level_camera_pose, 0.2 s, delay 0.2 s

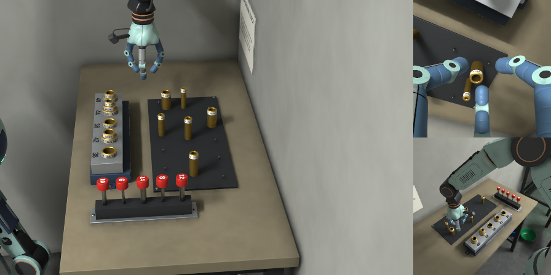R -166 894 1742, -1 100 -1, 1 1 100, 37, tips 0 -27 147, 23 13 146, -23 13 146. Base. Camera 1028, 1 54 84, 100 -1 0
R459724686499600499501501600037t500500500i500500500m500500500 B500500500

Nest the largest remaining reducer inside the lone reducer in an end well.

R473734690500600500482500598037
